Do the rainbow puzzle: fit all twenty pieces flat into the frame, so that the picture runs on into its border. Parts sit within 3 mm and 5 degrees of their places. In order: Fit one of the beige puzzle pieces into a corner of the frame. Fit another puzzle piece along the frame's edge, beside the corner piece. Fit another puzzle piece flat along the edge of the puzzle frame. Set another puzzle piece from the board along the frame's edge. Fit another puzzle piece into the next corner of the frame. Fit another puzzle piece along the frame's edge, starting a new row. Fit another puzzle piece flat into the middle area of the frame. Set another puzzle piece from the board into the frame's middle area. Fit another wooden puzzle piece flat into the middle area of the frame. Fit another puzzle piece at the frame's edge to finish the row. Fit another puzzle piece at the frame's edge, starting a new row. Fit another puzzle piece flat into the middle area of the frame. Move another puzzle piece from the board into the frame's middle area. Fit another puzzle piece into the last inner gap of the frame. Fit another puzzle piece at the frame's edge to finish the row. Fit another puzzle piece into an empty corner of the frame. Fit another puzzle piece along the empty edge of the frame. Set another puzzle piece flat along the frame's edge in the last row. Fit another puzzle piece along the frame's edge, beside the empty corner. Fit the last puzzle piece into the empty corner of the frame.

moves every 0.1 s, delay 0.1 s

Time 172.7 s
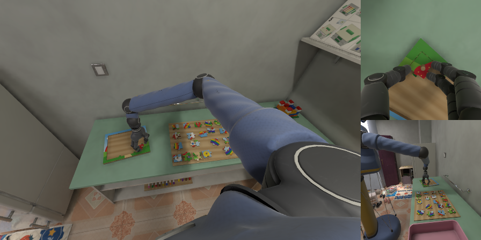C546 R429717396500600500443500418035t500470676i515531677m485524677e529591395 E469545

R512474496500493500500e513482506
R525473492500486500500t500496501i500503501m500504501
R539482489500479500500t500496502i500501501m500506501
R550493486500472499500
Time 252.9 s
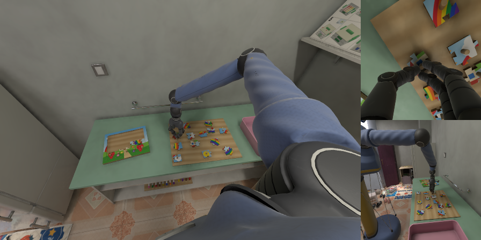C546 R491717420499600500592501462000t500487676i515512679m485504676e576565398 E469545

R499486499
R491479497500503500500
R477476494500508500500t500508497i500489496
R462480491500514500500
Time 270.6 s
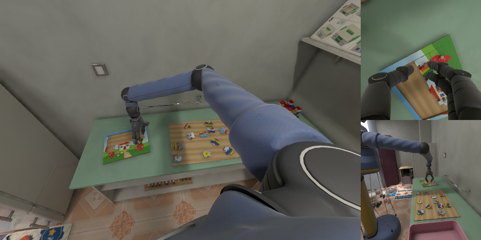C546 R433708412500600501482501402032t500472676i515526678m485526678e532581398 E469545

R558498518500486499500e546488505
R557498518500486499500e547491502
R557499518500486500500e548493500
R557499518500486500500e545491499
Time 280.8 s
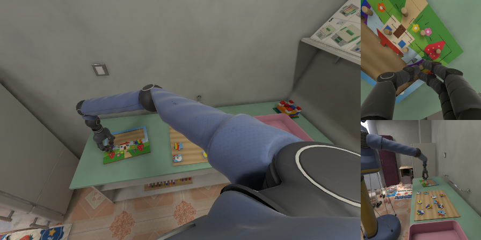C546 R371717391501600500452500413000t500487676i515512678m485503675e470593371 E469545

R500503498
R500503499
R500503499
hold
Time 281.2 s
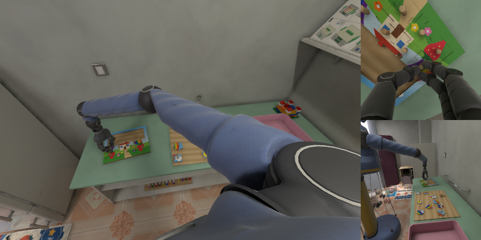C546 R371718391501600500452500413000t500487676i515512678m485503675e469594371 E469545

hold
Rt500505498i500492497
Rt500502499i500497499
Rt500499500i500501500m500501500
Rt500498500i500502500m500503500
Rt500496500i500504500m500504500
Rt500495500i500505500m500505500
Rt500486500i500514500m500517502
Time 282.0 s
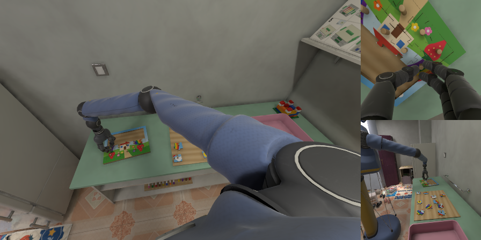C546 R371719391501600500452500413003t500484676i515514678m485506675e469594371 E469545

Rt500483500i500517500m500518502
Rt500483500i500516500m500516502
Rt500488500i500512500
Rm500504501
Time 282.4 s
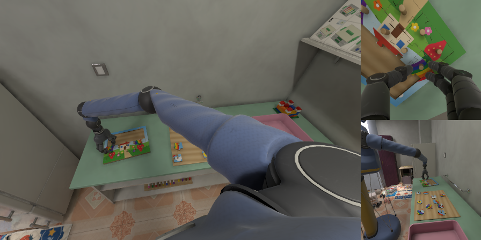C546 R371719391501600500452500413038t500466676i515530677m485524677e469594371 E469545

R501499499t500501501i500500501m500503501
R501498499
R500491499
R502482500501499500500t500505500i500496500
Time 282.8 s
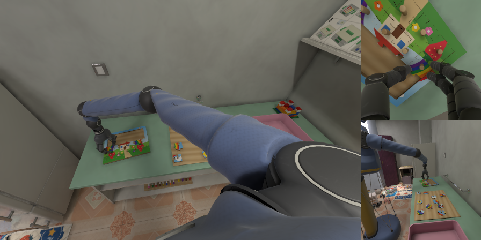C546 R371718391500600500452500413040t500466677i515531678m485526678e470594371 E469545

R513475502501496500500t500505500i500496500
R527474504500492500500t500503499i500498499m500498499
R545482508499488500500t500506498i500495499m500495499
R558492511499484499500t500502500i500499500m500499500
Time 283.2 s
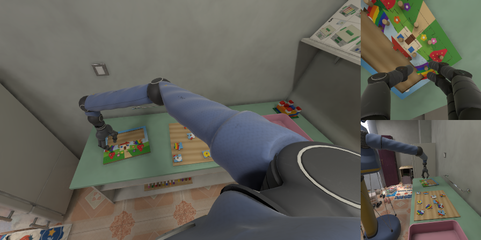C546 R382708394500600501462501407032t500471676i515527677m485525677e485587382 E469545

R564498513500482499500t500504500i500497500m500498500e558492527
R565499512500481500500t500499501i500501501m500503501e559491525
R564499511499480499500e558490521
R564500511499480499500e557491517
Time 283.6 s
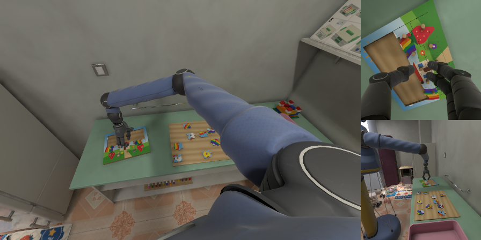C546 R410708399500600501490501400030t500473676i515526678m485525678e511583394 E469545

R563499512499480499500e557490514
R565499512500480499500e557490511
R564499512500480499500e557490508
R564498512499481499500e557490505
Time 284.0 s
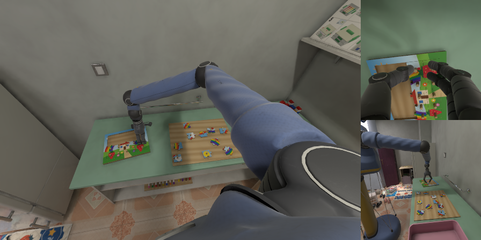C546 R438708405500600501521501402031t500472676i515526678m485526678e537578399 E469545

R563499511499481500500e555489503
R563499511500480500500
R563499511500480499500
R564498512500481499500
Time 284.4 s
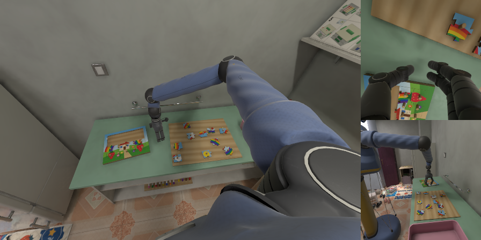C546 R466708411500600501549501413031t500472676i515526678m485526678e562572400 E469545

R564498512500481499500
R564499511500480500500e552490490
R563499511500480500500e550490488
R562499511500481499500e549490486
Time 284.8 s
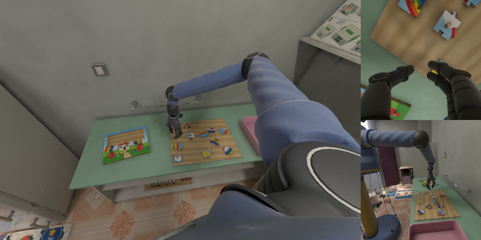C546 R494708416499600501573501432031t500472676i515526678m485526678e586567395 E469545

R556499510500482499500e540492487
R547500508500483500500
R536504506500486500500
R526507504500490499500
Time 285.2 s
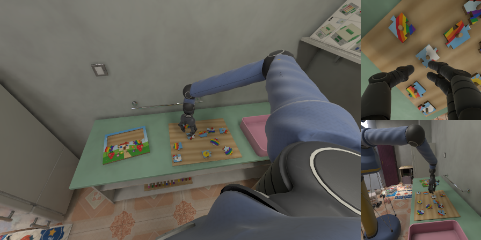C546 R514709420499600501587501450031t500472676i515526678m485526678e600564391 E469545

R513508502500494499500
R504506500
R500503499
hold
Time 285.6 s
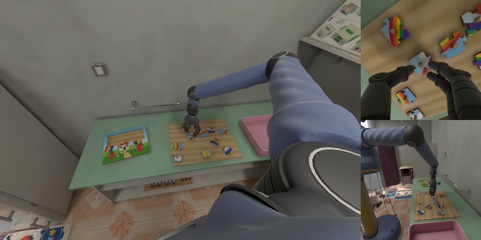C546 R519712421500600500590500457031t500472676i515526678m485526678e604565389 E469545

hold
hold
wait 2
R499498499500499500500
hold
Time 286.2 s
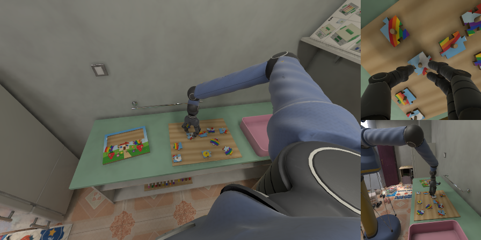C546 R519712422500600500591500458031t500472676i515526678m485526678e603565389 E469545

hold
hold
R498503497t500504500i500495500m500495500
R497507496
R497509497t500504500i500495500m500494500
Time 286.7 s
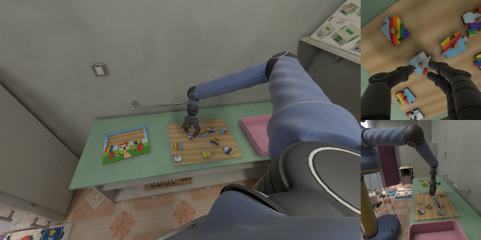C546 R519713421500600500591500458030t500473676i515526678m485526678e603566389 E469545

R498508498t500504500i500495500m500494500
R499505499t500504500i500495500m500495500
R499502499t500504500i500495500m500494500
Rt500504500i500495500m500494500
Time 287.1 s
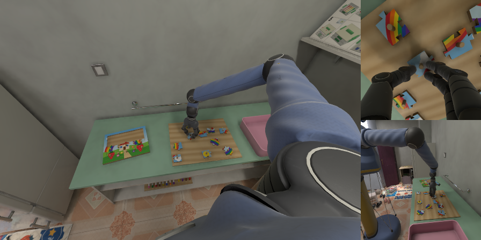C546 R518717421500600500591500458017t500479676i515519678m485518678e601568390 E469545

Rt500504500i500495500m500495500
Rt500504500i500495500m500494500
Rt500504500i500495500m500494500
Rt500504501i500494500m500494500
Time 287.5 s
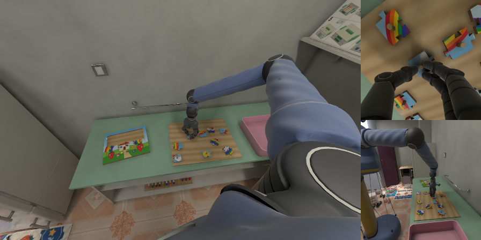C546 R518717421500600500591500458006t500483676i515513678m485512678e601568390 E469545

Rt500501500i500499500m500499500
Rt500503498i500497498m500498498
Rt500507496i500494496m500496497
Rt500509496i500492496m500494497
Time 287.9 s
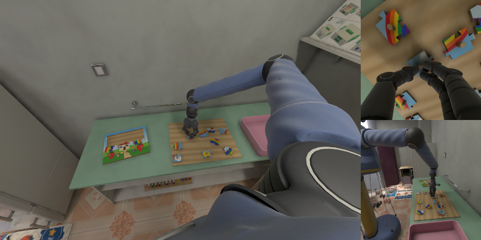C546 R518717421500600500591500458003t500484677i515512679m485508678e601568390 E469545

Rm500496498
hold
Ri500491497
R500497499m500499500
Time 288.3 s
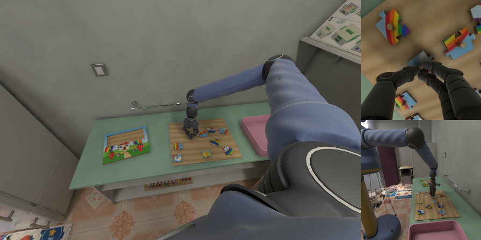C546 R518718421500600500591500458000t500487675i515512678m485503675e601568390 E469545

R500490499
R497481499500502500500e502491500
R484476499500506500500
R469476499500510500500
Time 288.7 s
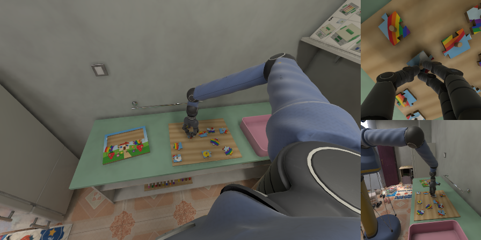C546 R517712421499600500590501455000t500487675i515512678m485503675e601565390 E469545

R454484499500516500500
R445493500500522500500
R441498500500525499500e450511515
R441499500500526500500e449511513
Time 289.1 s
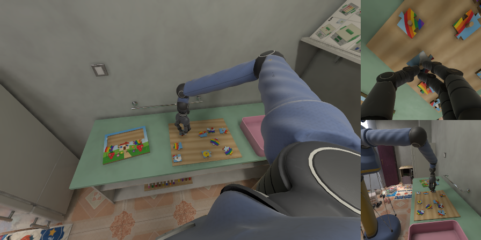C546 R496707421499600500574501433000t500487675i515512678m485503675e583567396 E469545

R442498500500526500500e450513510
R442497500501527500500e449513508
R441498499501527500500e448514506
R441499499500527500500e449515503
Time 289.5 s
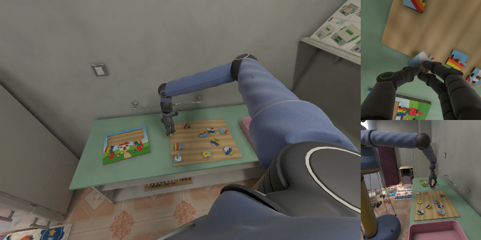C546 R470708421500600500541500409000t500487675i515512678m485503675e561573400 E469545

R442498500500526500500e447515501
R442498500501526500500e445513499
R442499499501527500500
R442497500501527501500
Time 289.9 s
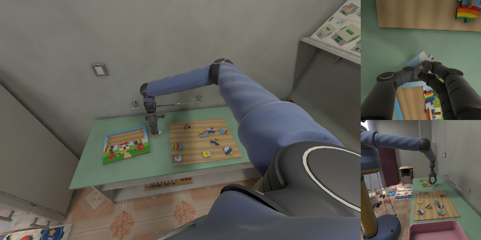C546 R445708422501600500501500400000t500487675i515512678m485503675e537578399 E469545

R446498500501525501500
R453500499501522500500
R463504499501518500500
R473507499501514501500
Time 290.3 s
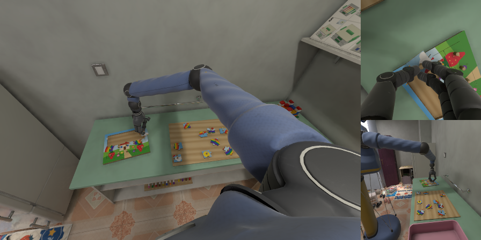C546 R425708422501600500469500405000t500487675i515512678m485503675e521582396 E469545

R486507499501508501500
R496506499500504500500
R500503500
hold
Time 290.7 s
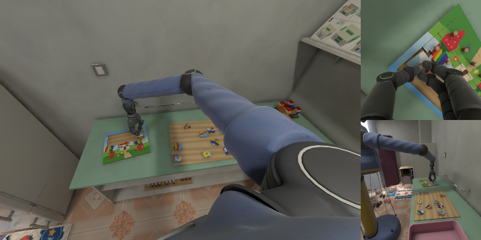C546 R417712422501600500455500411000t500487675i515512678m485503675e513587393 E469545

hold
hold
hold
R501503497501497500500
R502507495501495500500
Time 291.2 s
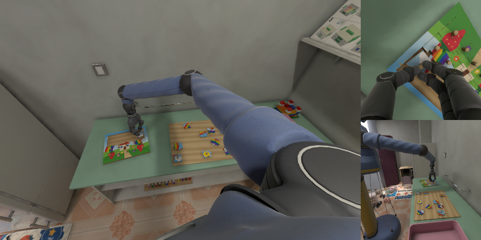C546 R417712422501600500455500411000t500487675i515512678m485503675e513587393 E469545

R503508495500496500500
R502507497500498500500
R501506498500499500500
R500504498
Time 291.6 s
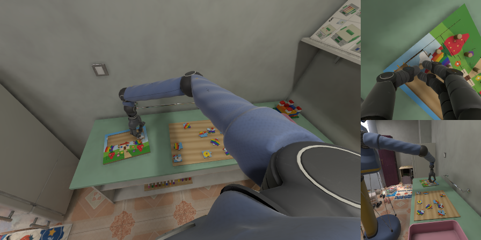C546 R418716421501600500460501408000t500487675i515512678m485503675e514589393 E469545

R500503499
R500503499
R500502498
R500502498
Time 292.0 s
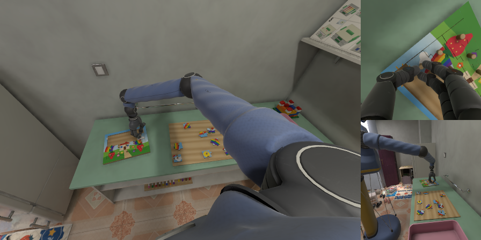C546 R418718421501600500460500408000t500487675i515512678m485503675e513590393 E469545

hold
hold
Rt500505498i500493497
R500499499t500502499i500498499
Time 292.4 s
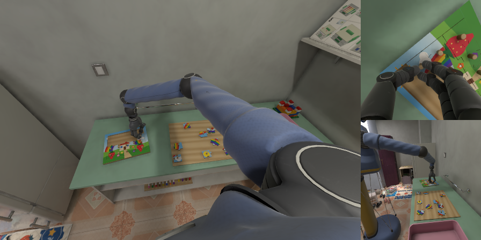C546 R418719421501600500460500408000t500486676i515512678m485502675e513590392 E469545

Rt500499500i500501500m500501500
Rt500498500i500502500m500503500
R500499499t500496500i500504500m500504500
Rt500496500i500505500m500505500
Rt500486500i500514500m500518502
Rt500483501i500516501m500519503
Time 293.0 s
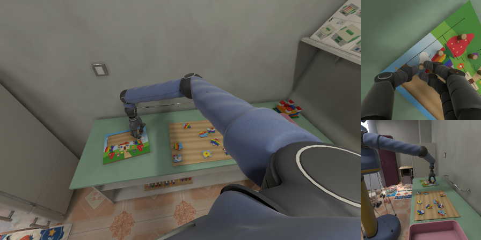C546 R418719421501600500460500408010t500481676i515517677m485509675e513590392 E469545

Rt500483501i500516501m500517503
Rt500488500i500511500m500509501
Rt500498500i500508500
R500499499t500506500m500504500
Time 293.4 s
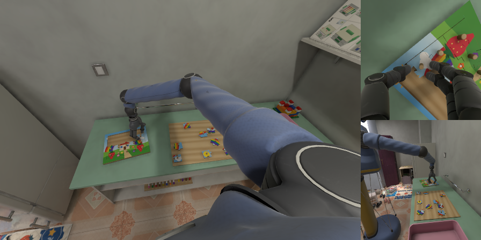C546 R418719421501600500460500408041t500464676i515532677m485524677e513590393 E469545

R500498500i500501501m500504501
R500490500t500506500i500499501m500504501
R502481499i500496501m500502501
R513475497i500494500m500499500e515485507
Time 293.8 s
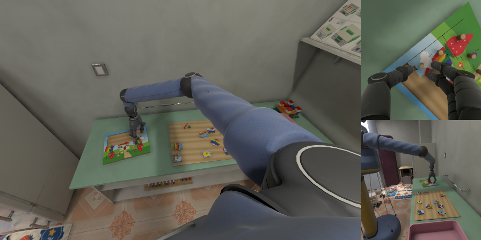C546 R419715421501600500460501408036t500472676i515532678m485528678e515588393 E469545

R527474496
R544481496i500496500
R558492494500501500500
R563498493
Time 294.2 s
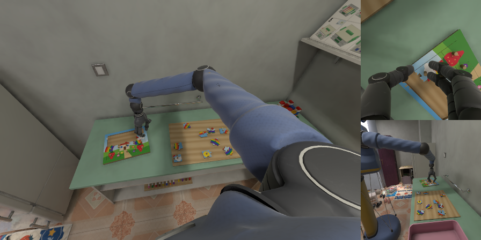C546 R434708420501600501460501408033t500472676i515527678m485527678e528583397 E469545

R563499493499501500500
R563500493e559497499
R563499494499501499500e556495497
R563498494e557495494
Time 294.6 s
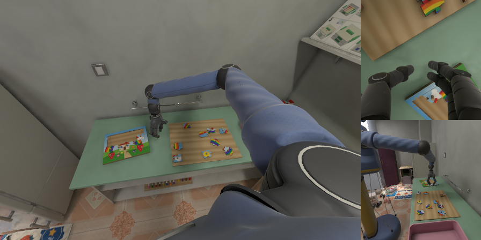C546 R461708418500600501459501409032t500472676i515527678m485527678e556582398 E469545

R563499493499501500500e558495491
R563499493
R563499493500501499500
R562499493500501499500
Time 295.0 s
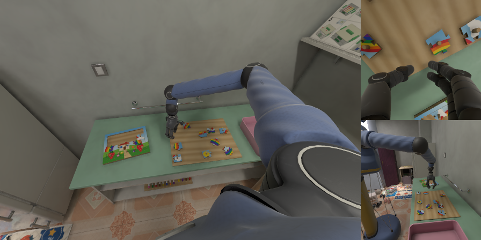C546 R489708415500600501458500409032t500472676i515527678m485527678e582579395 E469545

R562499493
R562499493499501500500e552491479
R563499493
R563498494500501500500
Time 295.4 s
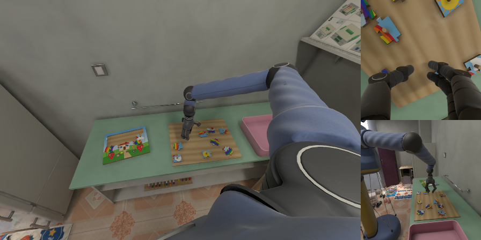C546 R517708413500600500456500410032t500472676i515527678m485527678e606575386 E469545

R562499493
R562499493500501499500
R562499494
R556499494500501500500e536489472
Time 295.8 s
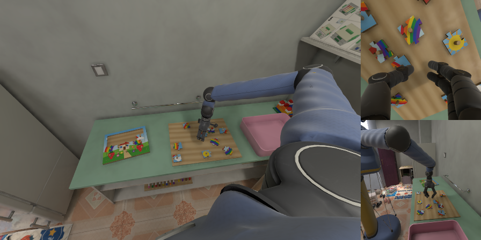C546 R544708411501600501455501411032t500472676i515527678m485527678e628571374 E469545

R547500494500501500500
R536504495
R526508497
R514508498
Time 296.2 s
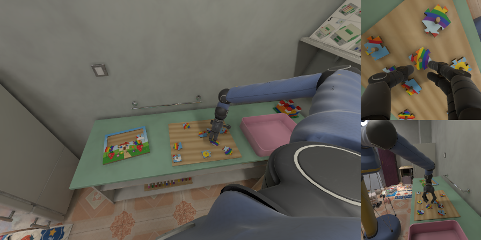C546 R563710409500600500454500411032t500472676i515527678m485527678e642568363 E469545

R504506499500501500500
hold
R500500499
hold
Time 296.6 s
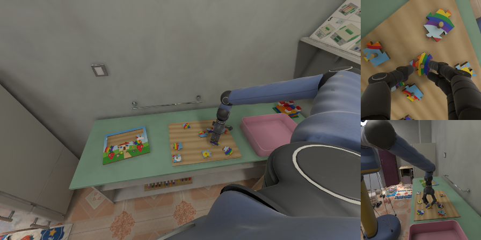C546 R566713409500600500453500411032t500472676i515527678m485527678e644568362 E469545

hold
R497502499t500503500i500495500m500496500
R494507499t500504500m500495500
R495509499t500504500i500494500m500495500
R497507499t500504500i500494500m500495500
